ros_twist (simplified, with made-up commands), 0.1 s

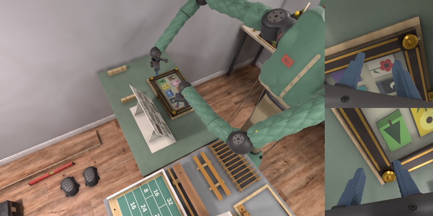R 563 -743 95, 0 0 -100, 28 96 0, 46. L 550 -348 97, 0 0 -100, 84 -54 0, 46. Base. Camera 1063 297 1267, -27 -49 -83, -88 47 1

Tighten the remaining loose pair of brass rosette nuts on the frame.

right_twist: {linear: {x: -0.143, y: 0.000, z: 0.017}, angular: {x: 0.00, y: 0.00, z: 1.71}}
right_gripper: {position: 0.046}
left_twist: {linear: {x: -0.200, y: 0.004, z: 0.015}, angular: {x: 0.00, y: -0.02, z: 1.80}}
left_gripper: {position: 0.046}
cmd_vel: {linear: {x: 0.000, y: 0.000}, angular: {z: 0.00}}
